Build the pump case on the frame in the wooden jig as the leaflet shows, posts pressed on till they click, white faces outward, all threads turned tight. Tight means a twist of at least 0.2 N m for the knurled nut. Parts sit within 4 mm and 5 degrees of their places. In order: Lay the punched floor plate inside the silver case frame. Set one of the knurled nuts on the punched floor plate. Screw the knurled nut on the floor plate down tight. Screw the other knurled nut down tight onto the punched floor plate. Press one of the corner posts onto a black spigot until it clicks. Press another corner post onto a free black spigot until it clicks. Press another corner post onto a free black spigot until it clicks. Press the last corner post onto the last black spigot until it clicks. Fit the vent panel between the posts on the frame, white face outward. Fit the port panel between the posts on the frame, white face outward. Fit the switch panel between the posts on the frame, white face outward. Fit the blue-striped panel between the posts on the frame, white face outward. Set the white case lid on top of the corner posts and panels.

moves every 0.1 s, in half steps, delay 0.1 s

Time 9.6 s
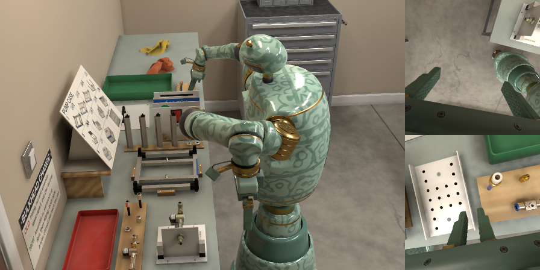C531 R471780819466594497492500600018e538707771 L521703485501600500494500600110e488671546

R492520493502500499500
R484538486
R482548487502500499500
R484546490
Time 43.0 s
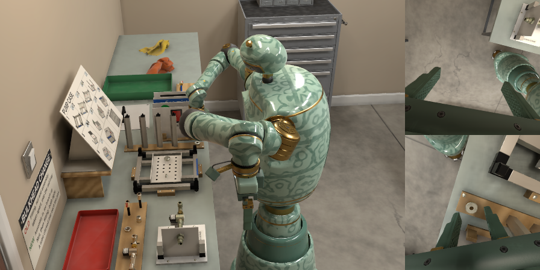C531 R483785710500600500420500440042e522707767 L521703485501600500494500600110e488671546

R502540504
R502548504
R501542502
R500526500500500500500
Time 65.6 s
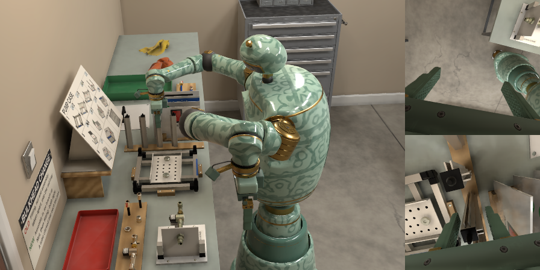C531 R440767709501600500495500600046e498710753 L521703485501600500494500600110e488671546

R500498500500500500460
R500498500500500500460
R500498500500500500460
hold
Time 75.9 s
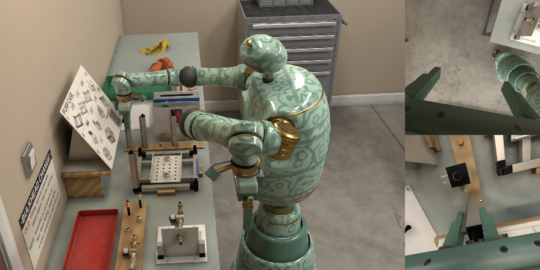C531 R407767707502600500505500400027e476715724 L521703485501600500494500600110e488671546

R501456502
R502432499
R502416499
R502400499
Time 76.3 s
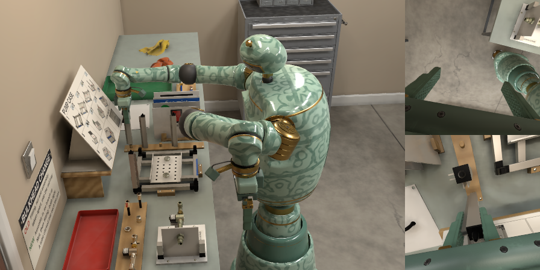C531 R407757707502600500505500400027e476708725 L521703485501600500494500600110e488671546

R502390499500498500500
R503386496500486500500
R505390493500472500500e501416481
R510418488500450500500e501430486
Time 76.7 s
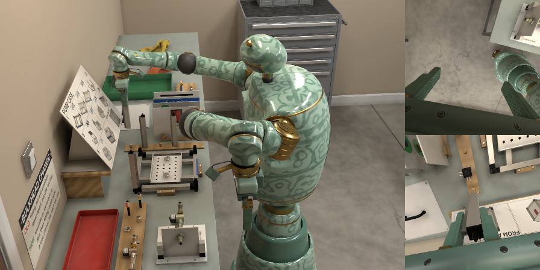C531 R407734706502600500512500401027e475693722 L521703485501600500494500600110e488671546

R511448483500428500500
R513480482500418500500
R515500481500416500500
R515516481500416500500
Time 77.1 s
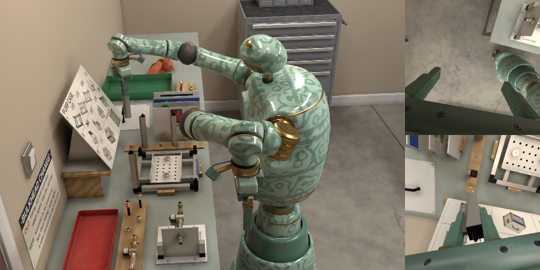C531 R409725703501600501559500419027e476687722 L521703485501600500494500600110e488671546

R514524479500414500500
R512526480500416500500
R514526479501416502500
R514528479501416502500
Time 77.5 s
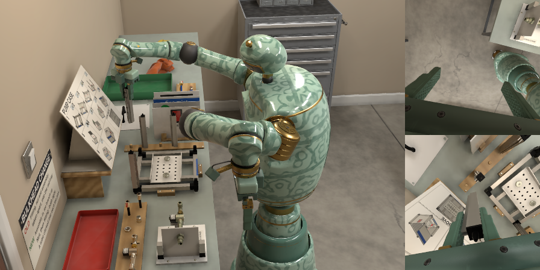C531 R411730699501600501595500469027e477689726 L521703485501600500494500600110e488671546

R514528479500414500500
R514528479499416498500
R515528481500416500500
R515528481500416500500
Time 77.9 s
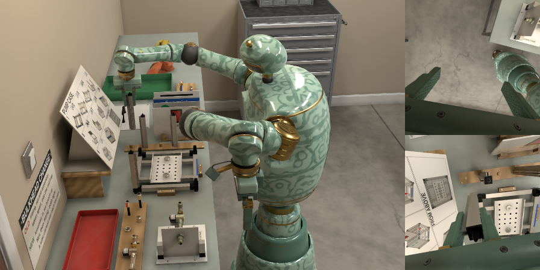C531 R414737694500600501595500530027e478691728 L521703485501600500494500600110e488671546

R514526479500416500500
R514526479500416500500
R514528479500414500500
R514528479500414500500
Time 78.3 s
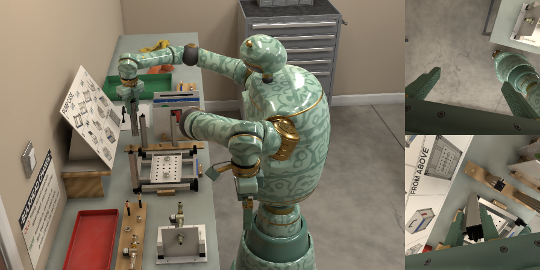C531 R417743690499600500559500580027e478693729 L521703485501600500494500600110e488671546

R514526479500418500500
R511524483500426500500
R510520485500438500500
R507510492500462500500
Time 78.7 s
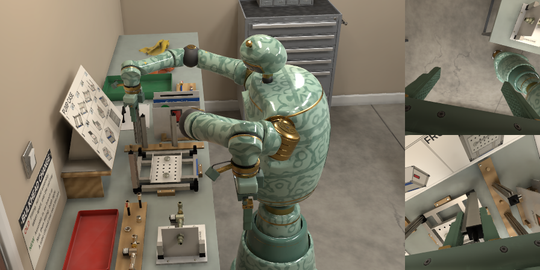C531 R419749686499600500506500600027e478694729 L521703485501600500494500600110e488671546

hold
hold
hold
R504512498500502500500
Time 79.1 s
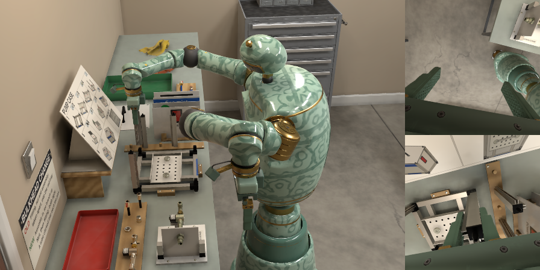C531 R420749685499600500495500600027e478694729 L521703485501600500494500600110e488671546

R506526499502504499500
R504532500502504499500
R502532499
R502532499
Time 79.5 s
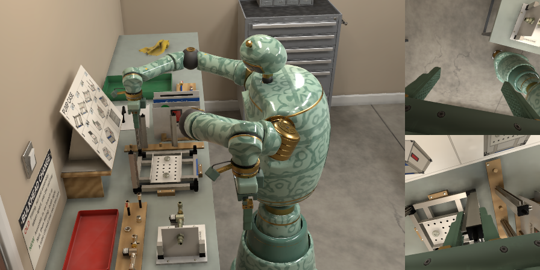C531 R421756685500600500497500600027e478697729 L521703485501600500494500600110e488671546

R502532499
R501532502
R501530502
R500520500
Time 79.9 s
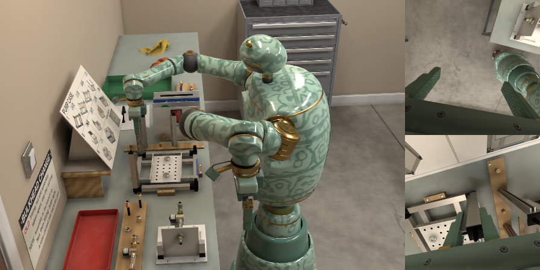C531 R421761685500600500497500600027e478700730 L521703485501600500494500600110e488671546

hold
hold
R502516499500500500519
R502514499
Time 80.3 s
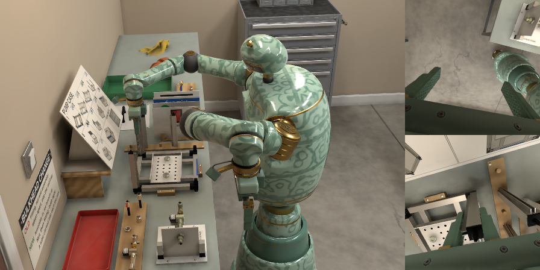C531 R421762685500600500497500600035e478701730 L521703485501600500494500600110e488671546

R500508500
R501488502
R503470501
R502452499
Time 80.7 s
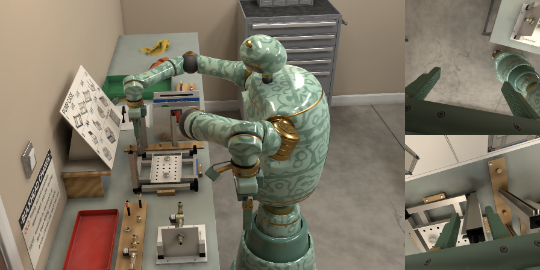C531 R421761685500600500497500600046e478700730 L521703485501600500494500600110e488671546

R500428500
R502412504
R503416528
R501438554502498499500
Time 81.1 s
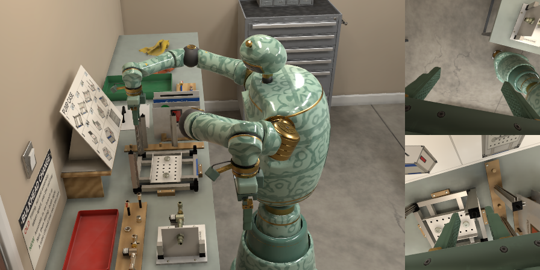C531 R421745687500600500497500600046e479691731 L521703485501600500494500600110e488671546

R497476581
R497506590500496500500
R499520580
R500516556
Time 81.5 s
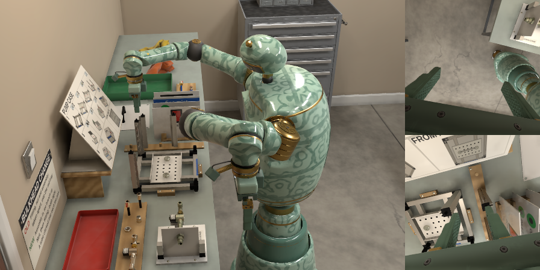C531 R420743704500600500495500600046e485690738 L521703485501600500494500600110e488671546

R500508530
hold
hold
hold
R510518502
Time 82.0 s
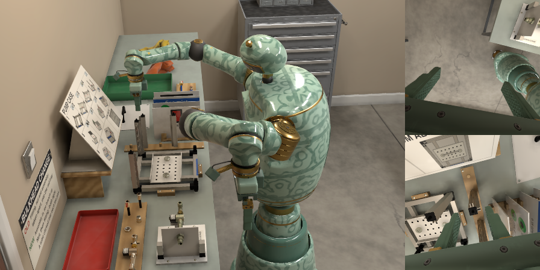C531 R420744707500600500495500600046e486691740 L521703485501600500494500600110e488671546

R517540502
R518554504
R514558504499500498500
R508558503
